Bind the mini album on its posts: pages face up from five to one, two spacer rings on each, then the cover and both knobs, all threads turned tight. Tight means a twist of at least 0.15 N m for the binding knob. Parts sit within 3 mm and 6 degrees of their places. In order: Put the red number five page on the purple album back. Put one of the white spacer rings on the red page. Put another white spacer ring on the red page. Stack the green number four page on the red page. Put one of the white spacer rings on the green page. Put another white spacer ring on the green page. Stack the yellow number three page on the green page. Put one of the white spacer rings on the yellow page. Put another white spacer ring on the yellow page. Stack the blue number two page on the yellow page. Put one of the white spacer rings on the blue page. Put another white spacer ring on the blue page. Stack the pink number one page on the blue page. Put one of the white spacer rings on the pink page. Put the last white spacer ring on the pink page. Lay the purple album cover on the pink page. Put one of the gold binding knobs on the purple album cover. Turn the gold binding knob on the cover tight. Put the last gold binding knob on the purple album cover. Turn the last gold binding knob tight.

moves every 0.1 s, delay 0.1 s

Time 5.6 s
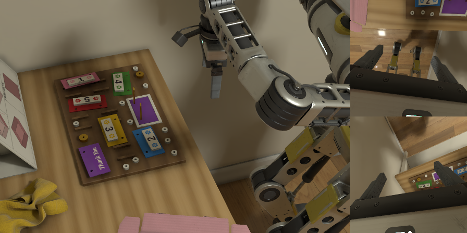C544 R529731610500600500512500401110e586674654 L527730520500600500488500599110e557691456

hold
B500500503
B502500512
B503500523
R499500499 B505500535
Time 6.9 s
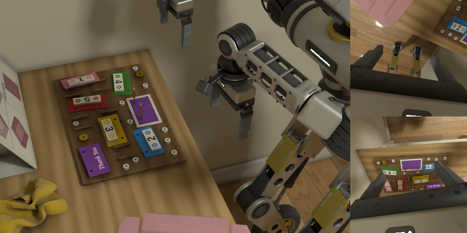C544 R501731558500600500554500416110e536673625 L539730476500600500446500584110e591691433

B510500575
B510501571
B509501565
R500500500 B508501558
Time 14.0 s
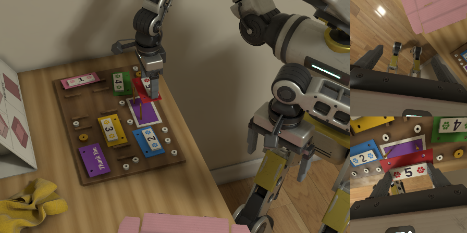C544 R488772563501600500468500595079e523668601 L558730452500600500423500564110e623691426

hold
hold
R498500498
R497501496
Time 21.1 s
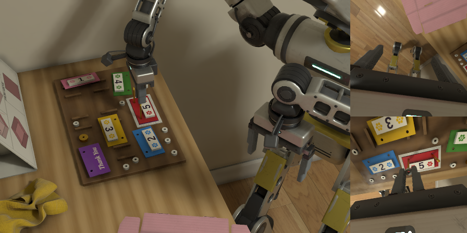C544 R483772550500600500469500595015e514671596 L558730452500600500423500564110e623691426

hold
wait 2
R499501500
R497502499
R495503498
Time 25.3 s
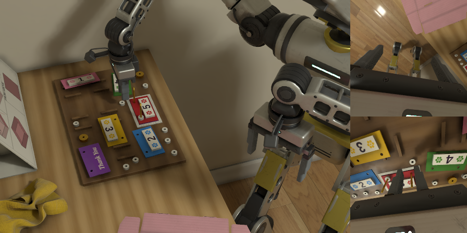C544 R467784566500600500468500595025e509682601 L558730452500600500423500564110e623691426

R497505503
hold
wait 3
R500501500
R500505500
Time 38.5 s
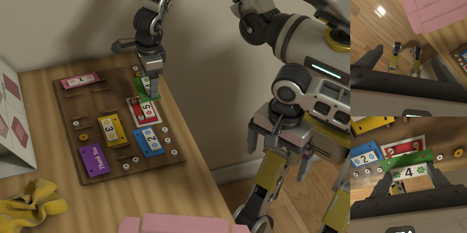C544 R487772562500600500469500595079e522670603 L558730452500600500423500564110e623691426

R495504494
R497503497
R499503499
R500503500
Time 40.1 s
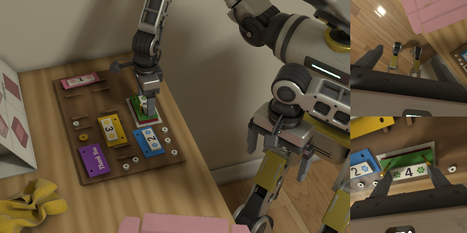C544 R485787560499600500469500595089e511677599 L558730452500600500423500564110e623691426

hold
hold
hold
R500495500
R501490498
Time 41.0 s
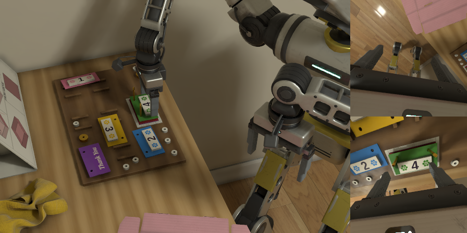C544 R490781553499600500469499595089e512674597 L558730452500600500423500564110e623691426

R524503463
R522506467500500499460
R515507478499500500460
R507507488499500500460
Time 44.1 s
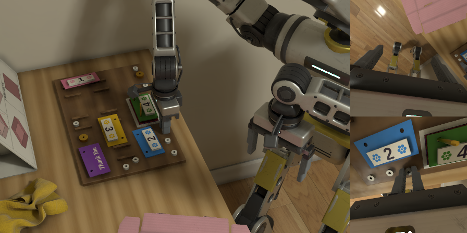C544 R498787539500600500469500595015e503678587 L558731452500600500423500564110e623692426

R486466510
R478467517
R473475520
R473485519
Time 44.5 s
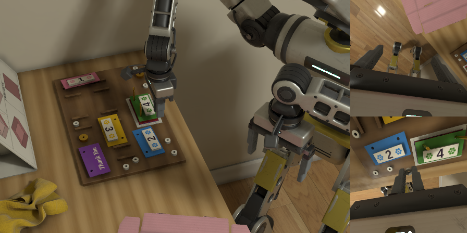C544 R492775544500600499469501595015e513674597 L558730452500600500423500564110e623692426

R481494514
R490499508
R496500503
R498500501
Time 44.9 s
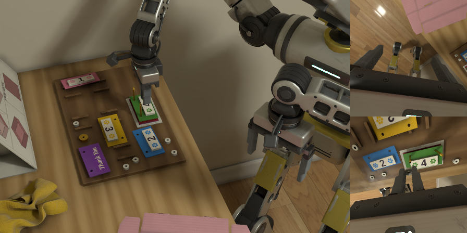C544 R485772549500600500469500595015e514675600 L558730452500600500423500563110e623692426

R499500500
hold
hold
R499501500
R497502500
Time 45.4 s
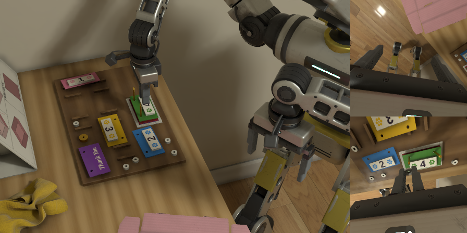C544 R484772549500600500469500595015e514675600 L558730452500600500423500564110e623692426

R494503500
R492504500
R494504500
R497504500
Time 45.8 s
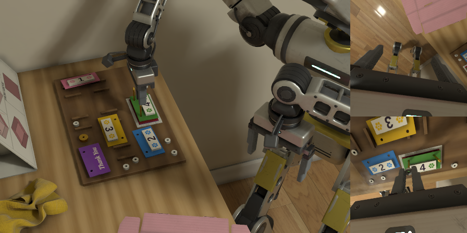C544 R482774549500600500469500595015e512676600 L558730452500600500423500564110e623692426

R499503500
R500503500
R500503500
R500504500
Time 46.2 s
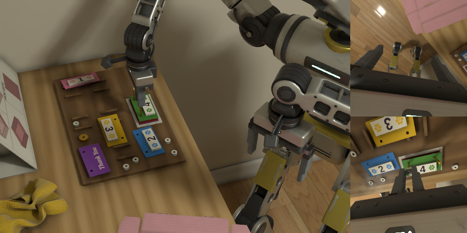C544 R482775549500600500469500595015e511677599 L558730452500600500423500564110e623692426

R500507500
R500510500
R500515500
R500519500
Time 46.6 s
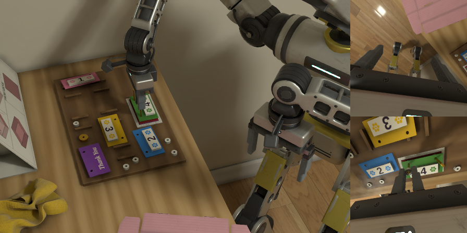C544 R482781549500600500469500595015e509679598 L558730452500600500423500564110e623692426

R500520500
R500517500
R500512500
R500506500500500500510
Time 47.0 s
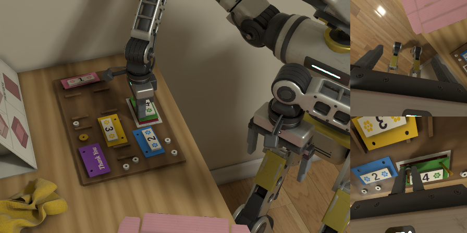C544 R482787549500600500469500595017e505683597 L558730452500600500423500564110e623692426

hold
R500501500
hold
hold
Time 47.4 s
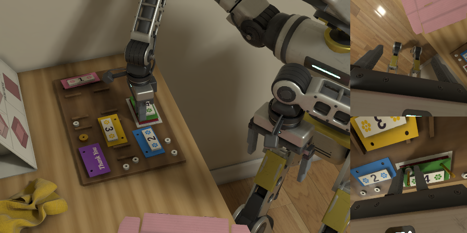C544 R482787549500600500469500595025e505683597 L558730452500600500423500564110e623692426

hold
R500496500
R500490500
R500480500
R500471500
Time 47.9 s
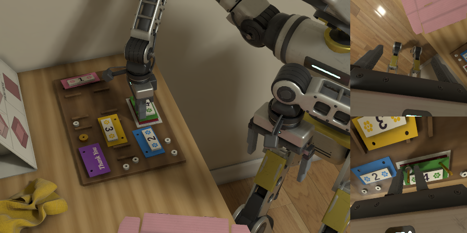C544 R482783549500600500469500595025e507681598 L558730452500600500423500563110e623692426

R500468501
R500472505
R501482514
R501492525
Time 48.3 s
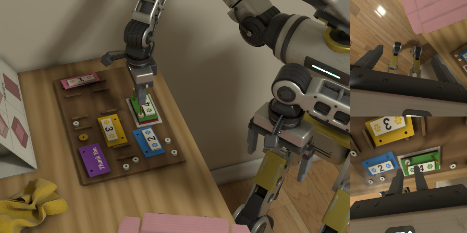C544 R482772552500600500469500595025e515675601 L558731451500600500423500564110e623692426

R501502537
R501510546
R501520550
R501527550501499500500
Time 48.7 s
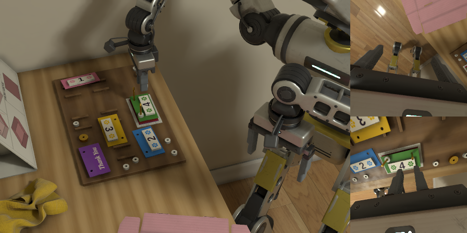C544 R483776570500600499469501595025e523674608 L558730452500600500423500564110e623692426

R501526544
R501520536
R501511523
R500504512
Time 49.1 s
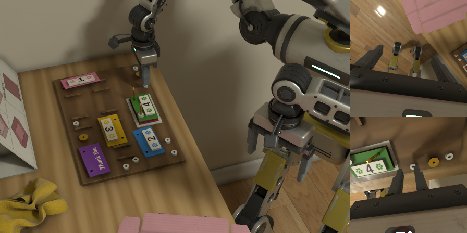C544 R483784586500600500468500595025e524676612 L558730452500600500423500564110e623692426

hold
R500500501
hold
R500500500
hold
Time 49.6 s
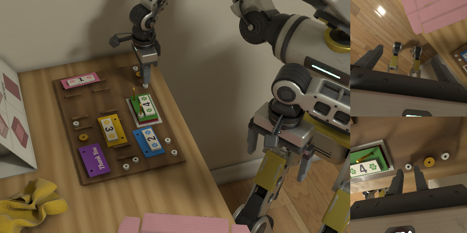C544 R483784587500600500468500595025e525676612 L558730452500600500423500563110e623692426

hold
R500502500
R501506499
R501510499
R500513500
R500514500
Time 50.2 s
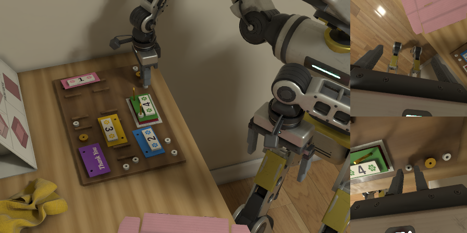C544 R484787586500600500468500595025e522678611 L558730452500600500423500564110e623692426

R500511500
R500506500
hold
hold
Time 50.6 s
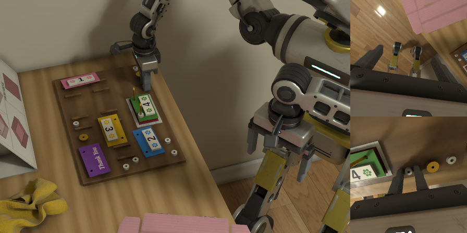C544 R483791586500600500468500595025e520679611 L558730452500600500423500564110e623692426

R500500500500500500487
hold
hold
hold
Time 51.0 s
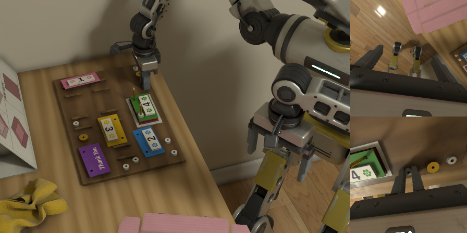C544 R483791586500600500468500595015e520679611 L558730452500600500423500564110e623692426

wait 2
R500496500
R500490499
R499479497
R498469492
R495464481
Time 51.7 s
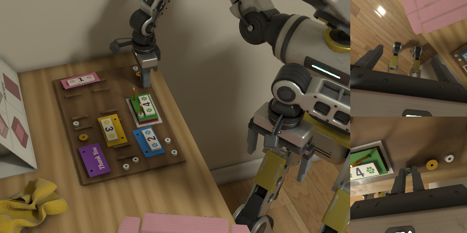C544 R483783585500600500468500595015e525675611 L558730452500600500423500564110e623692426

R492466470
R491477465
R491488465
R494496475
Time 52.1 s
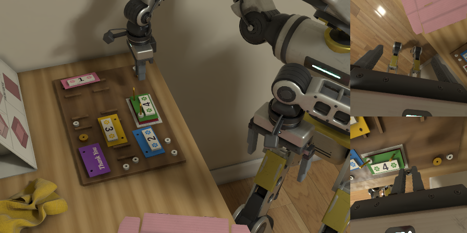C544 R480773573500600501468499595015e523673608 L558730452500600500423500563110e623692426

R497499487
R499500495
R499500498
hold
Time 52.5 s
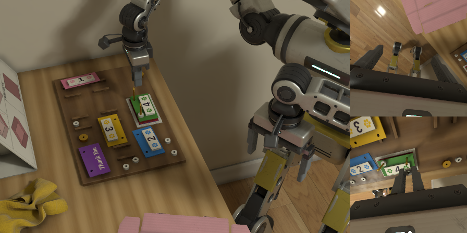C544 R478772568500600500468500595015e521674607 L558730452500600500423500564110e623692426

hold
hold
R499501500
R498502499
R496503497
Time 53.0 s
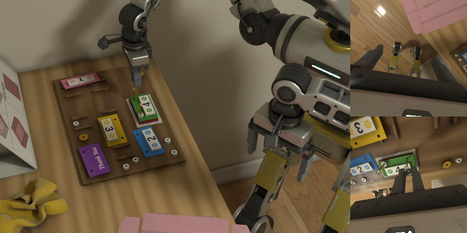C544 R478773567500600500468500595015e520675607 L558730452500600500423500564110e623692426

R494504497
R495504498
R498504499
R500503499
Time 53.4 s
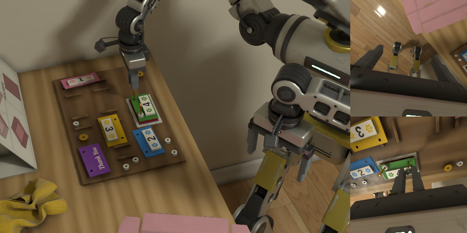C544 R476774566500600500468500595015e518676606 L558730452500600500423500564110e623692426

R500503500
R500503500
R500504500
R500507500
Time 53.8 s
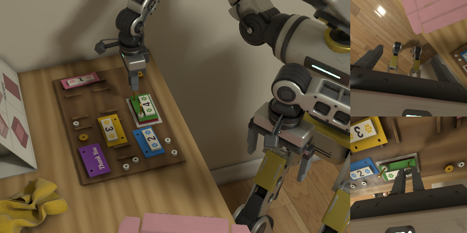C544 R476776566500600500468500595015e517677606 L558730452500600500423500563110e623692426

R500511500
R500515500
R500518500
R500520500
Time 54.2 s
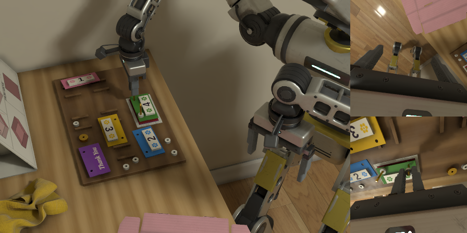C544 R476782566500600500468500595015e514680605 L558730452500600500423500564110e623692426

R500518500
R500512500
R499506500500501500510
hold
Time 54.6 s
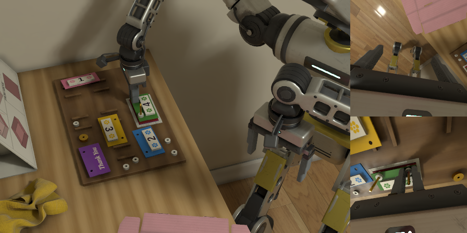C544 R476787566500600500469500595025e511683605 L558730452500600500423500564110e623692426

R500501500
hold
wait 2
R500495500
R500489500
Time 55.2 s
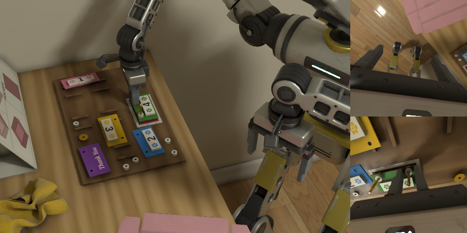C544 R476786566500600500469500595025e511682605 L558730452500600500423500564110e623692426

R500478500500499500500
R500469499500497500540
R498466496500490500540
R497471493500480500540
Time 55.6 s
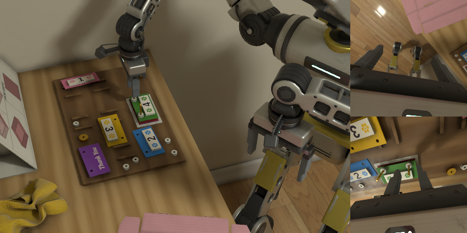C544 R476775566500600500463500593065e517677606 L558730452500600500423500563110e623692426

R494483489501467500526
R492493485502456500500
R492499483502451500500
R492501483502449500500
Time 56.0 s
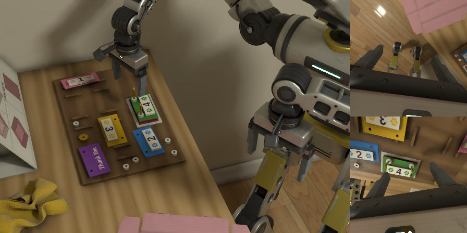C544 R472771559499600503413498548091e514682607 L558730452500600500423500564110e623692426

R492501483502449500500
R492500483502449499500
R492500483503449499500
R492500483503449499500e484521493
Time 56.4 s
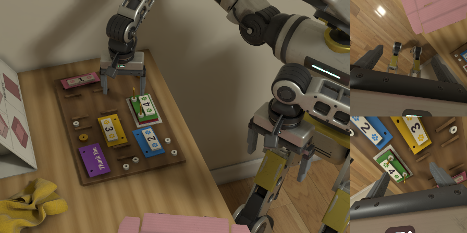C544 R469771553498600505401499484091e508691607 L558730452500600500423500564110e623692426

R491500483503450498500e485521493
R492500482503449498500e485522491
R492501482503449497500e486516488
R491503483503449497500e488504483
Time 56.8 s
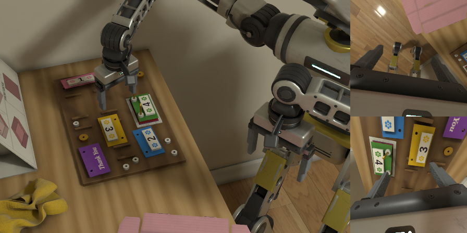C544 R465771545497600507438504421091e501699603 L558730452500600500423500564110e623691426

R491511483503450497500
R492518483503450497500
R493522484503453497500
R494522486503459497500
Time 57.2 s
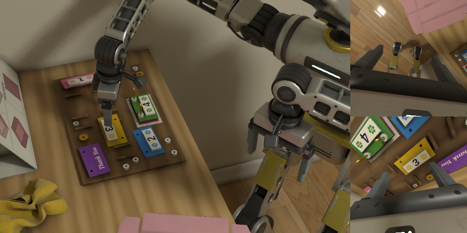C544 R462777538496599509506510401091e496697593 L558730452500600500423500563110e623691426

R496515490502472498500
R498506494501485499500
R499500498500494500500
R499500500500498500500
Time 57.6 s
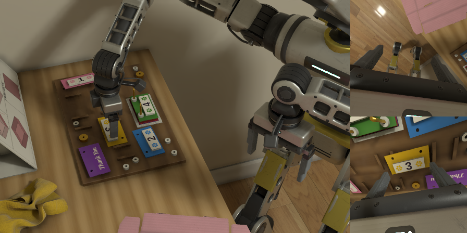C544 R461781535495599510534511407091e494696588 L558730452500600500423500564110e623691426

hold
R500500500
hold
R500501500499500499500
R500503501
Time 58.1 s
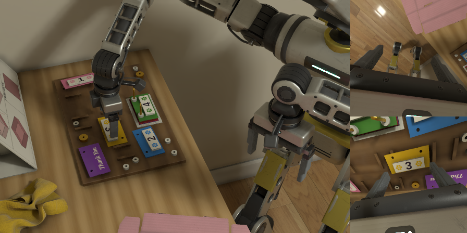C544 R461781535496599510534511407091e494697588 L558730452500600500423500564110e623692426

R500508501499500498500
R501513501
R500516501
R500515502
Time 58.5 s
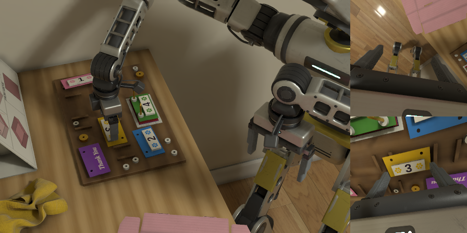C544 R461787536497600509535509407091e493698587 L558730452500600500423500564110e623692426

R500511501
R500506501
R499502500
hold
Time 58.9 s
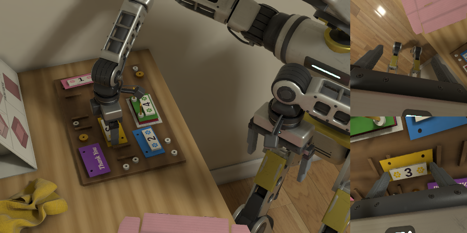C544 R460789536497600509534509407091e493699586 L558730452500600500423500564110e623692426

hold
R500500500500500500483
hold
hold
hold
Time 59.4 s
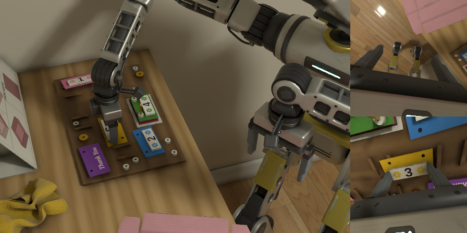C544 R460789536497600509534509407079e493699586 L558730452500600500423500563110e623692426

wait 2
R500496500
R501490501500503500500
R504478503499511500500
R507469506499521501500
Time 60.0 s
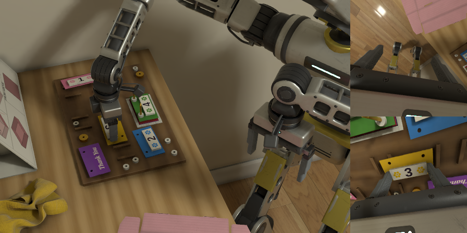C544 R461783537498600508524508403079e494698589 L558731452500600500423500564110e623692426

R510465509499533502500
R513469512498543503500
R515480513498549503500e511512528
R516491514498551503500e510515525
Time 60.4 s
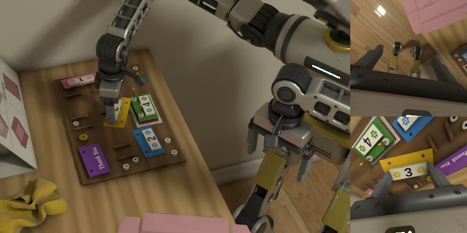C544 R466772541498600507470506405079e499700600 L558730452500600500423500564110e623692426

R515497514498551503500e511505519
R515499513498551502500e513488514
R515499513498551502500
R515500514498551502500
